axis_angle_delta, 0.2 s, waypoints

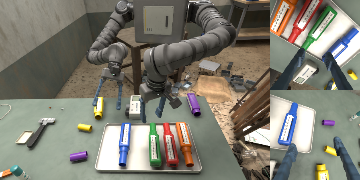R 644 -98 143, 68 1 -73, 48 -76 44, 95. L 665 115 162, -7 -11 -99, 70 -71 3, 51. Camera 1073 225 609, -74 -31 -60, -35 94 -6

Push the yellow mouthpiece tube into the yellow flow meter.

right position: 3.7 -7.2 -1.4; rotation: 0.55 0.47 -0.69 25.4
left position: -1.7 -7.6 3.5; rotation: -0.17 0.31 0.93 24.1
